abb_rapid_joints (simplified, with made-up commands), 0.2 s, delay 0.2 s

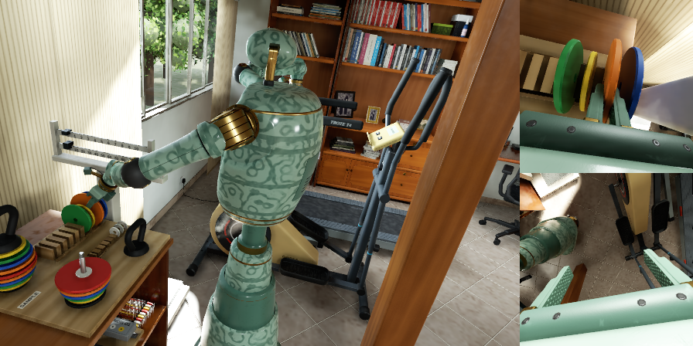R joints 102 25 72 114 34 121 -4, 85 -598 465, 0 0 -100, 0 -100 0, 110. L joints 56 25 -82 62 45 -59 -96, 613 218 121, 58 11 -81, 17 -99 -1, 10. Torso joints 527. Base. Camera -352 1074 853, 29 -87 -41, -92 -37 12
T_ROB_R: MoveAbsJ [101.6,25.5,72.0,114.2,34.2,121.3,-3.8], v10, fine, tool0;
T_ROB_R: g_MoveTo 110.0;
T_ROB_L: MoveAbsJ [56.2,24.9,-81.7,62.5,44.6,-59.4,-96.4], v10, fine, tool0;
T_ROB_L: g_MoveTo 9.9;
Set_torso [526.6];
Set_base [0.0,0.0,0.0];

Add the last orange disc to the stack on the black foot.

T_ROB_R: MoveAbsJ [101.7,25.7,72.0,114.3,34.2,121.2,-4.0], v10, fine, tool0;
T_ROB_L: MoveAbsJ [56.9,26.2,-81.2,65.6,45.5,-62.0,-95.6], v80, fine, tool0;
T_ROB_L: g_MoveTo 0.4;
Set_base [0.0,-0.2,0.0];
